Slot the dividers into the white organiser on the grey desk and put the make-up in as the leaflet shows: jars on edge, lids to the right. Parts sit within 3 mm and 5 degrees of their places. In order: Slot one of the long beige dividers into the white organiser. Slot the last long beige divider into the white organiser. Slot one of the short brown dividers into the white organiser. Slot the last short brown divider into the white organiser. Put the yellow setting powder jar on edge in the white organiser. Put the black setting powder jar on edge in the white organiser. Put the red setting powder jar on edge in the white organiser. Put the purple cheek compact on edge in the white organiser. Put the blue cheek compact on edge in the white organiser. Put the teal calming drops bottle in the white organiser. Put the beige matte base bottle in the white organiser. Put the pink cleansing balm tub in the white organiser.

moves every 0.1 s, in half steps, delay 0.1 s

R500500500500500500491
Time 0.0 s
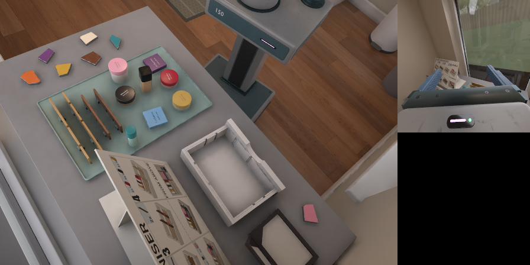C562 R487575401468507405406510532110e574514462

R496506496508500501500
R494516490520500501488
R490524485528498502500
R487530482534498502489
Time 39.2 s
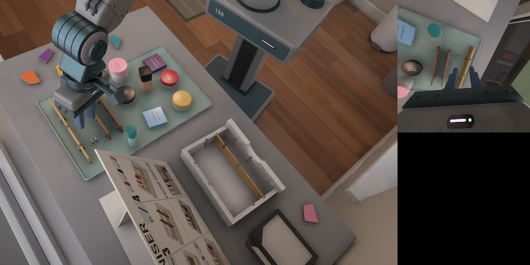C562 R452653331487598488450483415026e511561404

R460514512508534485500
R458516510509534486500
R461516508508530488500
R468512507506524489500
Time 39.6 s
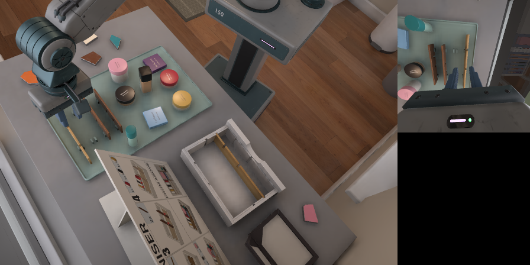C562 R443656334495600496429494430026e505576400

R477508507505520493500
R488506505503510497500
hold
R497498500500500500500
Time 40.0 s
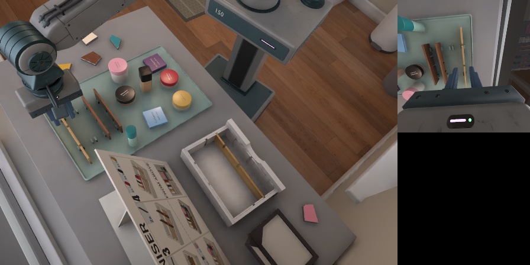C562 R439658335500600500421500438026e502591397

R499500499
hold
hold
hold
R497528503
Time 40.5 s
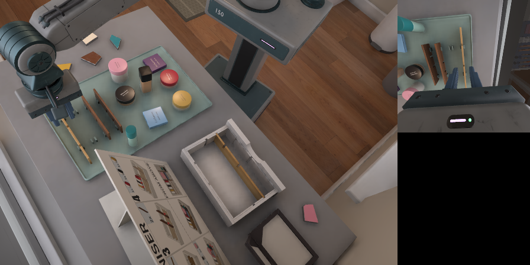C562 R439658335500600500421500438026e502592397

R495558507
R495564507
R496550504
R497544503
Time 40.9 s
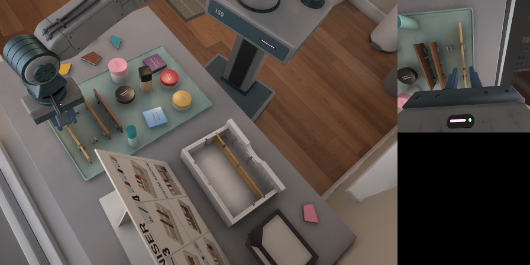C562 R438667336500600500421500438026e501595397

R497538503
R499524501
hold
R500500500
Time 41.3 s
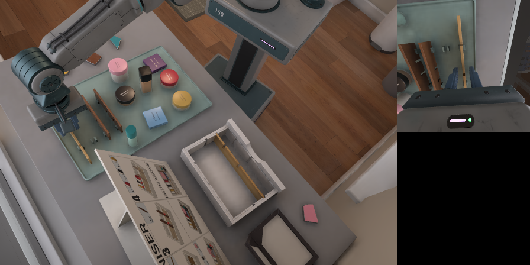C562 R438675336500600500421500438026e500599397

R500500500500500500474
hold
hold
hold
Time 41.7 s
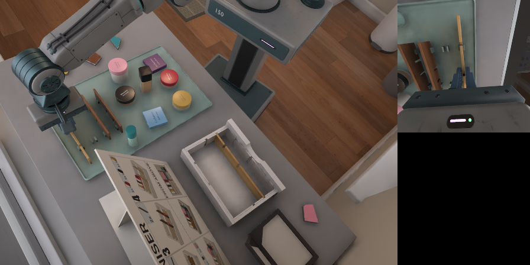C562 R438675336500600500421500438005e500599397

hold
hold
R500466500
R503436503
R506428513497492505500
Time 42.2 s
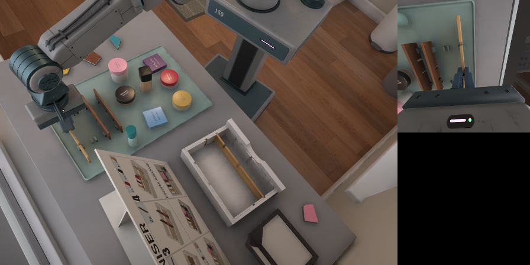C562 R438671336500600500421500439004e500598397

R513442523495482510500
R518446532493476514500e515370548
R522452540493470517500
R523454544492468518500
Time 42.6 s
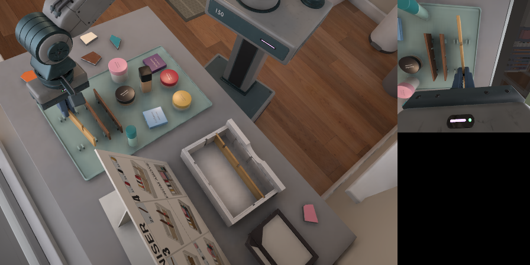C562 R441658342492600495431491428004e503574403

R527456543492468518500
R532460536490466516500
R534466529492466515500
R537476518496466514500
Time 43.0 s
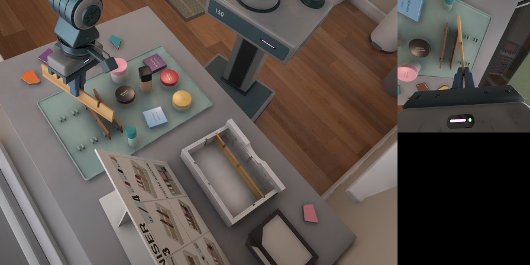C562 R447649350481597484454477414004e509552416

R544484504501466513500
R550492493505464512500
R553498488505464512500
R553500485504464510500
